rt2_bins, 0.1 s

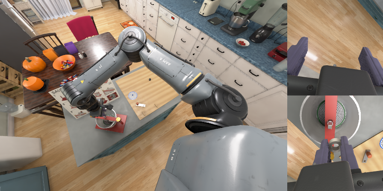R 506 -99 1132, 0 -1 -100, 53 -85 0, 22. L 386 370 1331, 0 0 -100, 0 -100 0, 94. Base. Head -63 63. Camera 189 -56 1742, 21 -40 -89, -89 -45 0

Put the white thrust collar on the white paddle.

0 130 130 125 128 128 128 255 128 128 128 128 128 128 0 128 128 128 128 128
